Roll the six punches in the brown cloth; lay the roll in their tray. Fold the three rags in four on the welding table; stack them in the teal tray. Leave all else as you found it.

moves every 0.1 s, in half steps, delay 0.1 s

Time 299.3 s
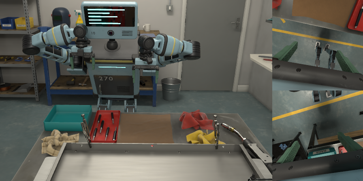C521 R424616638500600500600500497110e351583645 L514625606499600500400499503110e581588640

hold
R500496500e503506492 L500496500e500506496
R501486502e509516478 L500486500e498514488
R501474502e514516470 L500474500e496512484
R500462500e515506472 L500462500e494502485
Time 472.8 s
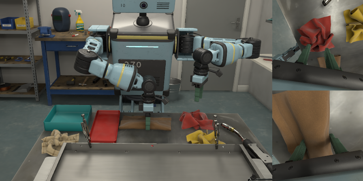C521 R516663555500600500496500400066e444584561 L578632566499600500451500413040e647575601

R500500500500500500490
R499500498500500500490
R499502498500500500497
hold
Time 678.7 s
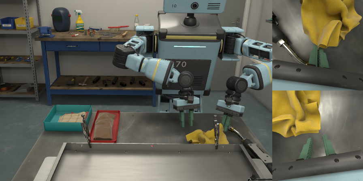C521 R560652536505598483403501476030e487580570 L602655531477595477428500570004e682581574

R510510502504526503500e526500493 L509492500503500496500
R511514499501524502500e522500495
R511516499500518500500 L503498501
R510516497500514500500 L503500501
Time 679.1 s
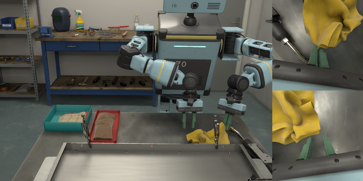C521 R562655536500599486400499495030e492580569 L603654531479595479428500570004e682580574

hold
R502502499
hold
hold
R498506501506496499500
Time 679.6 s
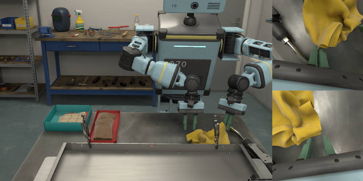C521 R563656535499599486400499499030e494582569 L604654531479595479428500570004e682580574

R498512501511494499500
R496516500514492502500
R496518500514490502500
R497518499512492501500
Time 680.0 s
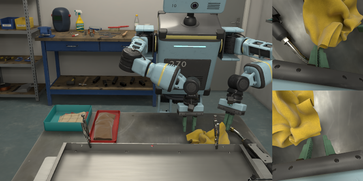C521 R563659535500600494400499494030e495583569 L604654531479595479428500570004e682580574

R498514496507494501500
R499508494
R500508491
R501508493
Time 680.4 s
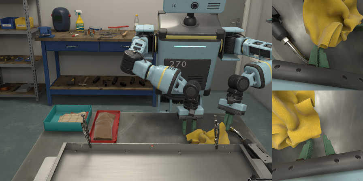C521 R562661534500600498400500491030e497586568 L604654531479595479428500570004e682580574

R499506494
R500506496
R501506497
hold
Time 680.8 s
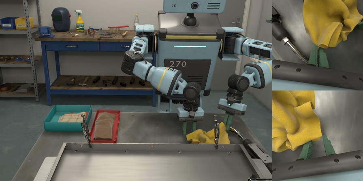C521 R562663533500600498400500491030e497587568 L604654531479595479428500570004e682580574

R499504498
hold
hold
R498504501500500500496
R499504503500500500492
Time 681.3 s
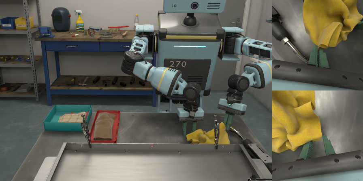C521 R562663533500600498400500490029e497587568 L604654531479595479428500570004e682580574

R497504504
R497504504501500502497
R497504504
R498504505501500502496
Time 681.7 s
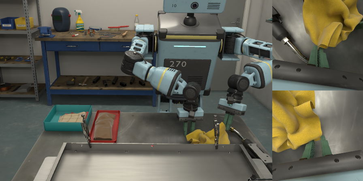C521 R562663533500600498400500490020e497587568 L604654531479595479428500570004e682580574

hold
R497504504500500500496
R496504505
R496504505501500502497
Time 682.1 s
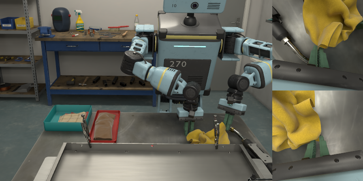C521 R562663534500600498400500490012e497587568 L604654531479595479428500570004e682580574

R497504504
R497504504500500500497
R498504505
hold
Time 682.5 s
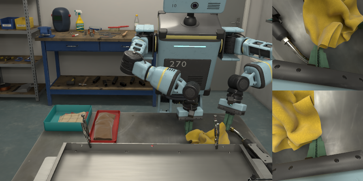C521 R562663535500600498400500490002e496587569 L604654531479595479428500570004e682580574

R497504504
R497504504
hold
hold
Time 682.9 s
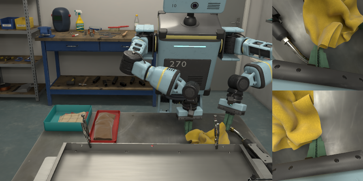C521 R562663536500600498400500490002e496587569 L604654531479595479428500570004e682580574

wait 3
R495492503 L496492500
R491480505 L493486499
R487464505 L488478499
R484456504 L487474500
R483452502 L486468498
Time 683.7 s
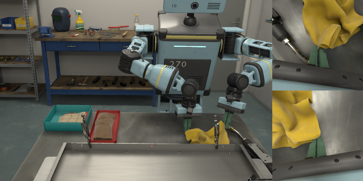C521 R560659536500600498400500490002e493584569 L602651531479595479428500570004e682578574

R483452502 L487466497e491476496
R481450498 L487464496
R481448494503500501500 L485462497
R481446490 L484458495502500499500
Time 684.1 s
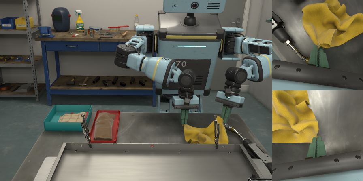C521 R556648537500600498400500490002e488578570 L599644530479595479428500570004e680574573

R482444487 L486452494
R480444483503498501500 L486450494503500496500
R477442482 L485448492
R478442484 L483446493504500498500
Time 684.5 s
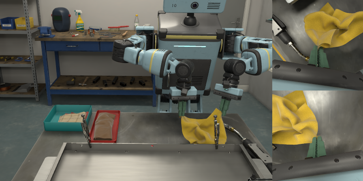C521 R552636534500600500401500489002e486573571 L596634529480596480428500570004e677569572

R481442485500498500500 L484448495504500498500
R479442486e492468506 L486446494
R479444490503498501500e493466508 L487448496501500497500e483468498
R482446496 L487450500
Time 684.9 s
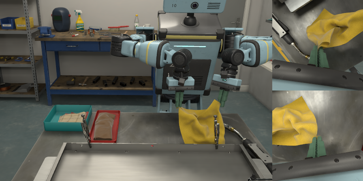C521 R547623531500600500401500488002e484567573 L593622528482597482428500570004e673564571

R485444501500500500500 L484450504
R484444508 L485450510
R482442514 L486444516
R482440518 L485444523
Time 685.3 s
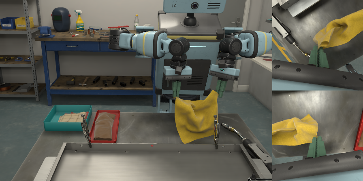C521 R544611531500600501401500488002e481561575 L590611529483597482428500570004e670558571

R484442522 L485444528
R484444526 L486446530
R486446525 L487450527e497468511
R488454524 L489456526
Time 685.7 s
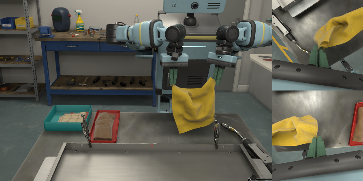C521 R540599536500600500401500488002e478555578 L587599534483597482428500570004e668552572

R488462520 L492462524
R493470517 L492470520
R495478512 L494480514
R497490506 L497490508
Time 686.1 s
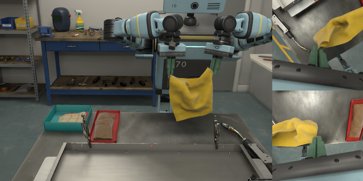C521 R538590541500600500401500487002e475551581 L585591540483597482428500570004e667547574

hold
R500500500
hold
hold
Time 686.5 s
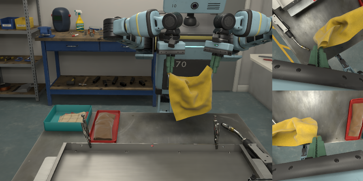C521 R537589541500600501401500488002e475550581 L584589541483597482428500570004e667546574

hold
hold
hold
hold
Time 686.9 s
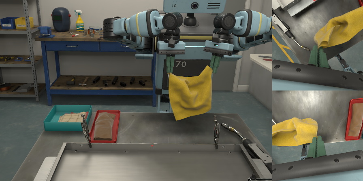C521 R537589541500600501401500488002e475550581 L584589541483597482428500570004e667546574

hold
R499500512 L501504511502500499500
R500502522 L503510523504500498500
R500504534 L505516536504500495500
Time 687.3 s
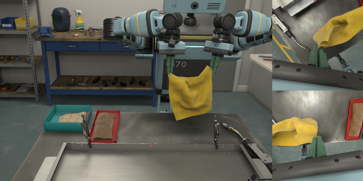C521 R537589542500600501401500488002e474550581 L584590541483597482428500570004e667546574

R501506542 L504520543506502495500
R500506547 L504522547506502495500
R500506552e481492515 L506526551506502495500e507496505
R500506552 L506526551504502495500
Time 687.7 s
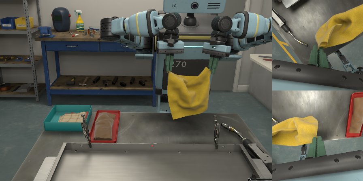C521 R537590551499600500401499488002e471550584 L585594550486598486429500570004e668547574

R502508551 L505526549503502496500
R502510548502500499500 L502528544504500498500
R502510546 L502530539
R500510547 L501532542
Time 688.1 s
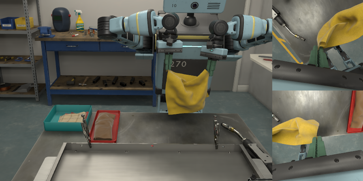C521 R538592562500600500401500488002e467549586 L587600561489599489430500571004e670547575

R502512551 L502536544
R503512550 L501536540e500500500
R504512543 L500534536e499502498
R503510532 L501526529
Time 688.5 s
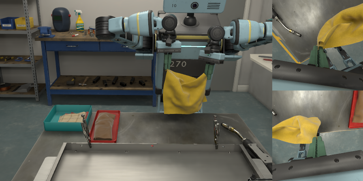C521 R538594572500600500401500488002e464550588 L587607569489599489429500571004e670548574

R501508524 L501520520
R502504512 L501510511
R500500504
hold
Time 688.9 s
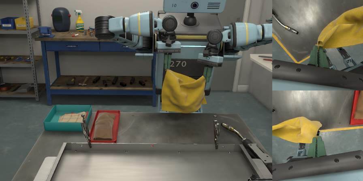C521 R539596578499600500401500488002e464549589 L587611574489599489429500571004e670549574

hold
hold
hold
hold
